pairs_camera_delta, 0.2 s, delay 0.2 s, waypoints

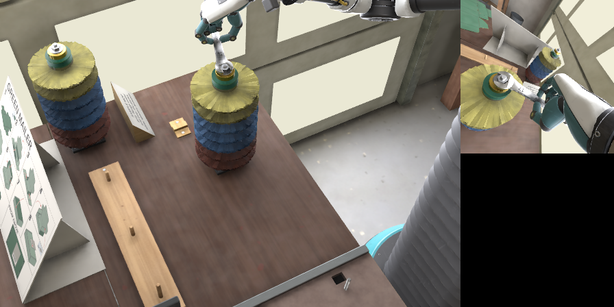R -29 -251 1334, -7 62 78, -98 9 -16, 3, tips 18 36 104, 18 62 109, 7 45 63, -10 43 56, -22 42 51. Base. Camera 1242, 0 -59 -81

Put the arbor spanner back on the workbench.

position x=-6 y=-12 z=+4 rotation rx=+0.0 ry=+0.1 rz=+0.2 grip=-3 thumb thumb_x=+1 thumb_y=+10 thumb_z=-5 index index_x=+3 index_y=-16 index_z=-9 middle middle_x=+0 middle_y=-1 middle_z=+0 ring ring_x=+0 ring_y=-1 ring_z=+1 little little_x=+0 little_y=+0 little_z=+0 | base forward=+0 left=+0 turn_left=+0.0
